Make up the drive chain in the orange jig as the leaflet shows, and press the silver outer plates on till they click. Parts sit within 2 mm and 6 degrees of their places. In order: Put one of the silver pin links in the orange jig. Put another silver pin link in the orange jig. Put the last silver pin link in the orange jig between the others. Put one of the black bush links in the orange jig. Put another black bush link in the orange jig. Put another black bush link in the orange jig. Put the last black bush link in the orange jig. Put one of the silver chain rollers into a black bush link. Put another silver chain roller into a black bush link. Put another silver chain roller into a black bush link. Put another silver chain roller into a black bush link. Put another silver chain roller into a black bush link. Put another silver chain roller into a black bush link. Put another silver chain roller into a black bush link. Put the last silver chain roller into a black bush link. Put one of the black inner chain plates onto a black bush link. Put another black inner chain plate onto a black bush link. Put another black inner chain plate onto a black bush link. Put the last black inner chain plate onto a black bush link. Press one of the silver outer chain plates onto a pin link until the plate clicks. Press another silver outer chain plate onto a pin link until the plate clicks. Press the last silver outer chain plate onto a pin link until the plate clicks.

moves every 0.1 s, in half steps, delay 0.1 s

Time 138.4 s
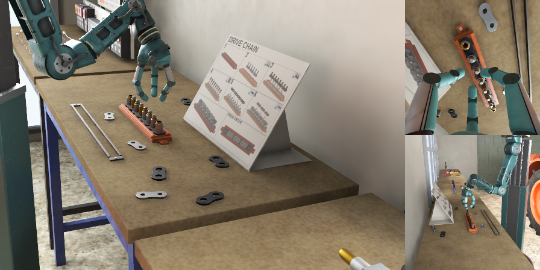C521 R471610619500600500412500548037t500473653i523513652m477513652e410580589

R505502503 B541498436
B541498437
B536498444
R499500498 B528499456
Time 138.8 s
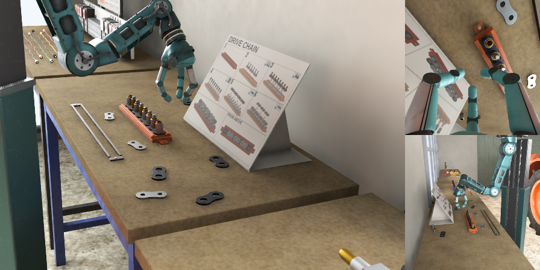C521 R488611619500600500422500563037t500473653i523513652m477513652e422580600

B518499473
hold
R495496498
hold
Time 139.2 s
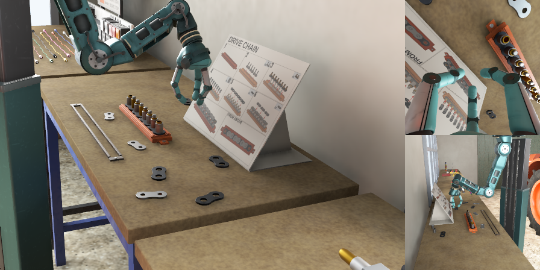C521 R497611617500600500429500570037t500473653i523513652m477513652e429580604

hold
hold
hold
hold
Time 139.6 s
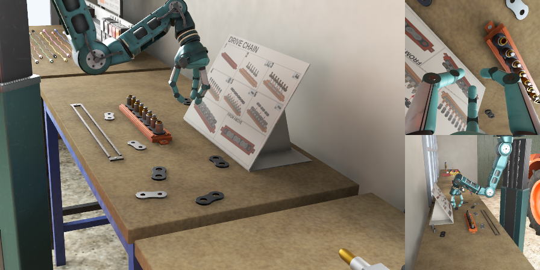C521 R496610617500600500429500570037t500473653i523513652m477513652e429580604

hold
R498496501
R500486509500496500500
R505476522499492498500
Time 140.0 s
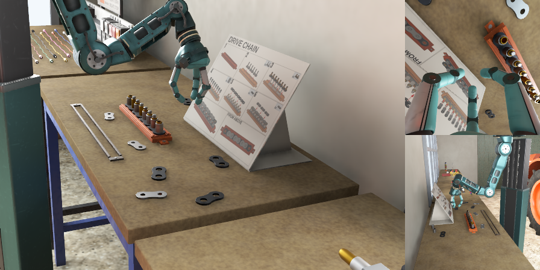C521 R496610617500600500429500570037t500473653i523513652m477513652e429580604

R506476546499484498500
R502480566499476498500
R492490581501470497500
R482498592501468497500
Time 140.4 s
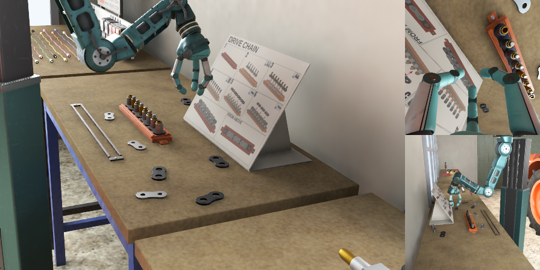C521 R497606626501600499421501561037t500473653i523513652m477513652e431579608

R473504597502466499500
R469508594502466499500
R468512592504466498500
R468514592504466498500
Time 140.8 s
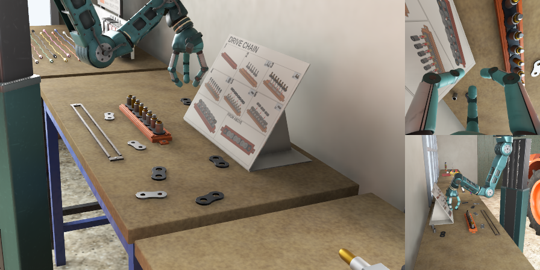C521 R491606647503600500408502539037t500473653i523513652m477513652e429578615

R474516590503464501500
R483520585503464501500
R499522581503466501500
R515524578501466502500
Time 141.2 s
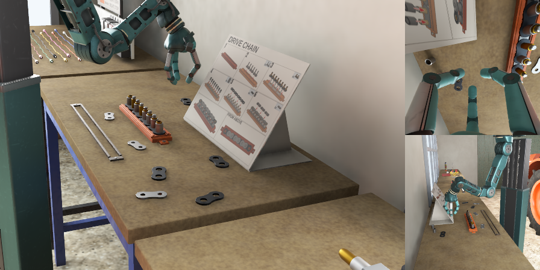C521 R486610666502600502401502513037t500473653i523513652m477513652e427576621

R535528572501466502500
R553530565500466500500
R570530554500470500500
R578530543500474500500
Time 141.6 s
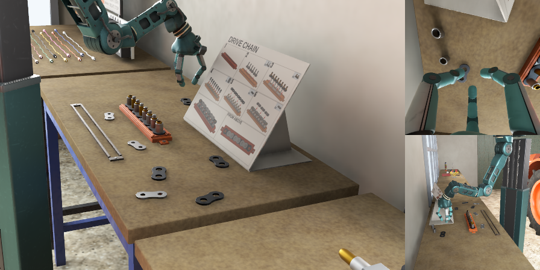C521 R492616683501600502401501487037t500473653i523513652m477513652e434571629

R574530530500480500500
R561530518499486498500
R536528509499492498500
R516526501
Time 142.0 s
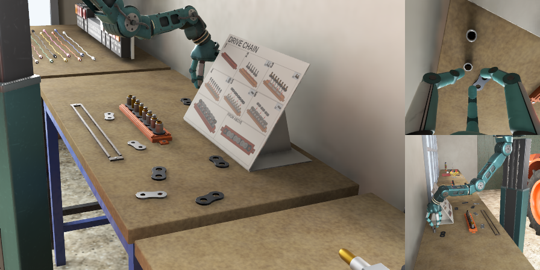C521 R507623690500600500404500471037t500473653i523513652m477513652e445559637

R504516500
hold
hold
hold
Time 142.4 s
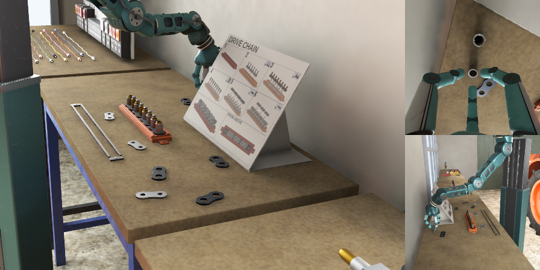C521 R509626691500600500405500470037t500473653i523513652m477513652e447557638

R500514496t500503500i498499500m501499500
R500526496t500505500i496498500m503498500
R501526497t500505500
R502518499t500505500i496498500m503498500
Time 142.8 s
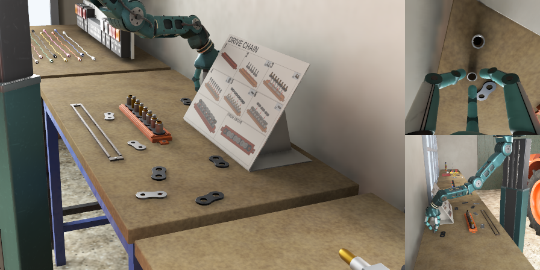C521 R509630690500600500405500470031t500477653i521512652m478512652e448557638

R500510500t500505500i496498500m503498500
Rt500505500i496498500m503498500
Rt500505500i496498500m503498500
Rt500505500i496497500m503498500
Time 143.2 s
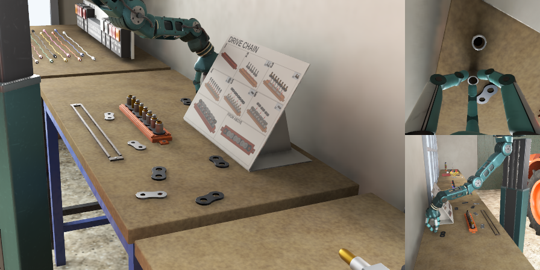C521 R509632690500600500405500470022t500483653i517510653m482510652e448556639

Rt500500499i499500500m503498501
Rt500503498i496498498m502499499
Rt500508496i490494494m508495495
Rt500513494i485491491m513492492
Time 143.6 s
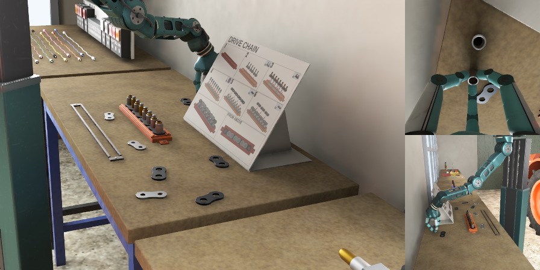C521 R509632690500600500405500470019t500484652i516509653m483510653e448556639

R500490500t500510496i488493494m511494495
R500478500m510494495
R500466500
R500462500
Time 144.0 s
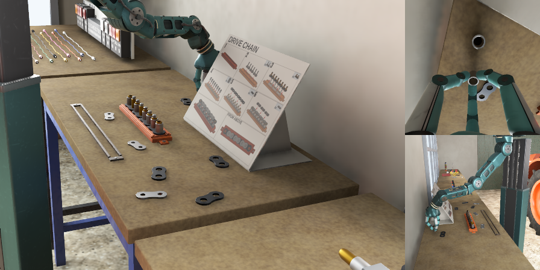C521 R509629690500600500405500470017t500485652i515509652m484509652e448557638

R500474500
hold
hold
hold
R484494495
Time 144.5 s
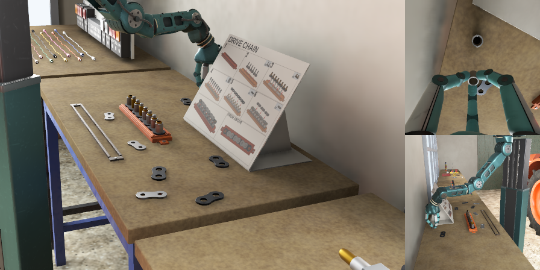C521 R509624690500600500405500470017t500485652i515509652m484509652e447558637

R466488486499498498500
R445486476
R430486468497498499500t500510495i487492493m512493494
R419486460496498497500t500511495i485491492m514492493
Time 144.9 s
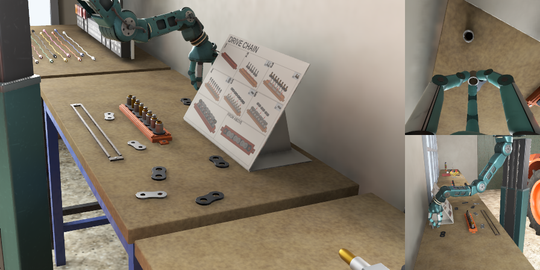C521 R503622687501600500405501469017t500485652i515509652m484509652e440565633

R412484455498496496500t500512494i484491491m515491492
R408484448499496498500
R409484445500496500500i484491491
R410484443500496500500
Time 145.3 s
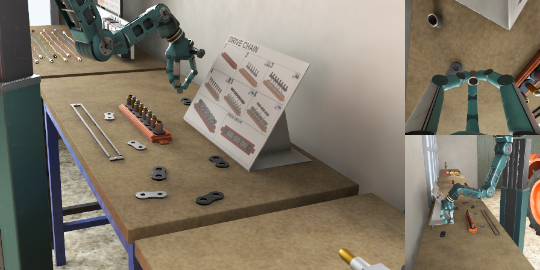C521 R484619678504600499406503467017t500486652i515509652m484509652e426577621

R412486442501494502500
R415486442499494503500
R418486445499492503500
R428490456499492503500
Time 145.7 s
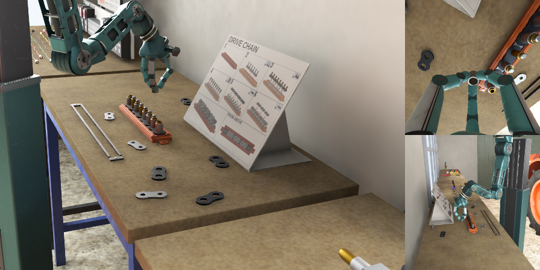C521 R464615665504600500407504463017t500486652i515509652m484509652e413583607

R440496466497494504500
R463506481497496504500
R482516491t500510495i486492492m513493493
R493512499499498503500t500508496i488493494m510494494
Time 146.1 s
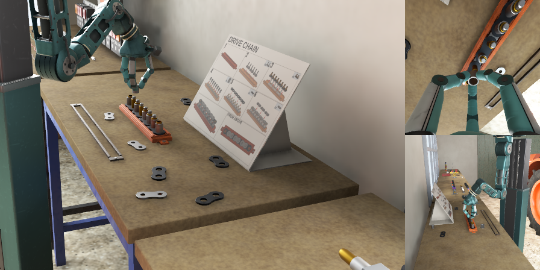C521 R451614657502600499409502459017t500486652i515509652m484509652e406584597

R498504501
hold
Rm511494495
hold
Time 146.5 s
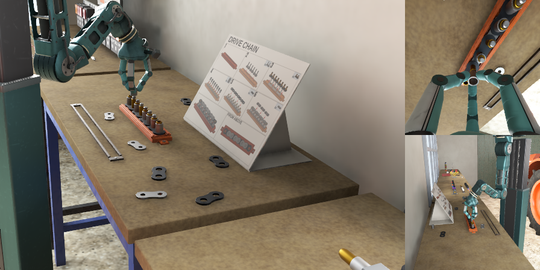C521 R451616657501600499409501458017t500485652i515509652m484509651e406584596

R500504500500492500500
R501506502499486498500
R502510499499490498500
R500514500
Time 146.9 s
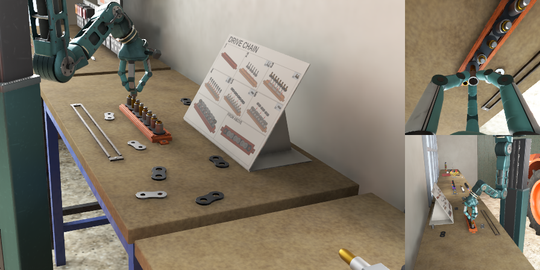C521 R451617657502600499411501453017t500485652i515509652m484509652e405584595

R500514500
R500514500
R500520500
R500526500
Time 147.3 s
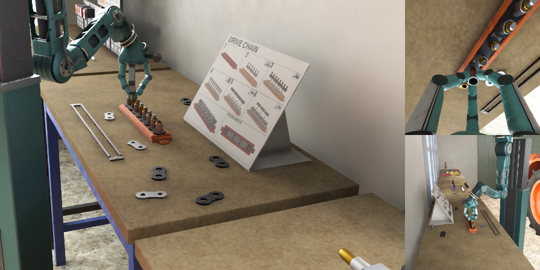C521 R451620657502600499412501452017t500485652i515509652m484509652e405585594

R500528500
R500524500
R500516500
R500510500
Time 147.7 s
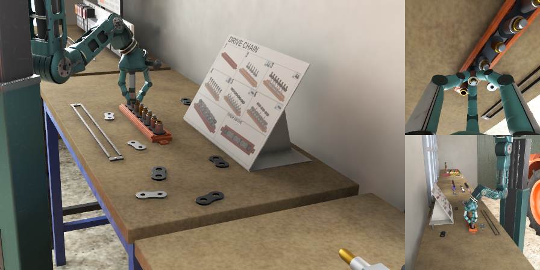C521 R451625657502600499412501452017t500485652i515509652m484509652e404585593

hold
Rt500510496i487493493m512494494
Rt500511495i485492492m514493493
Rt500512494i484491491m516492492
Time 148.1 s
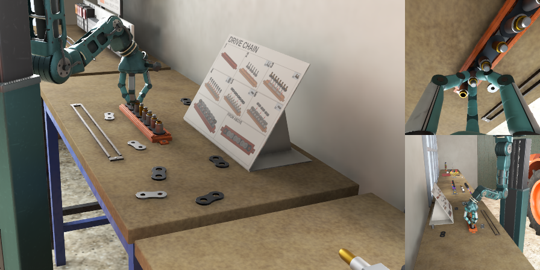C521 R451626657502600499412501452017t500485652i515509652m484509652e404585593

Rt500509496i488493494m512494494
Rt500503499i496498498m504498498
R502500499t500499500i501500500m499500500
Rt500499500i501501500m499501500
R502496499t500498500i502501500m498501500
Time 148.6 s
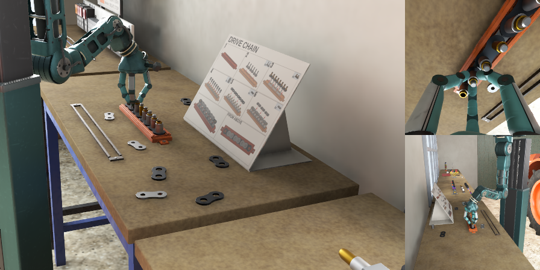C521 R451626657502600499412501452019t500484653i515509652m483510652e404585593

R502482499t500498500i502501500m498501500
R503466501t500493499i506503500m495503500
R511452504499500503500t500491499i507504500m493504500
R524446508496500502500t500493500i505503500m495503501
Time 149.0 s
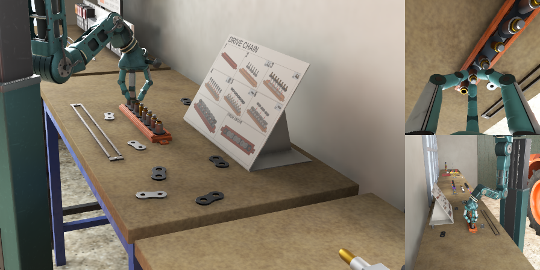C521 R451623657502600499412501452025t500481653i518510652m481511652e404585594

R551462526492502502500m499501500
R577484541488504499500
R587498552487504497500t500499500m501500500
R587504557487504496500
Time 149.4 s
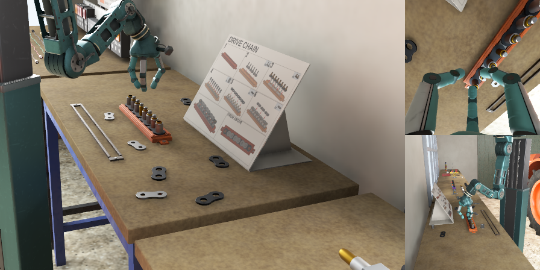C521 R461615662501600494411498454037t500474652i523513652m477514652e413583606

R584508556487506493500
R585510553491506491500
R585512549495506494500
R589514542497506495500
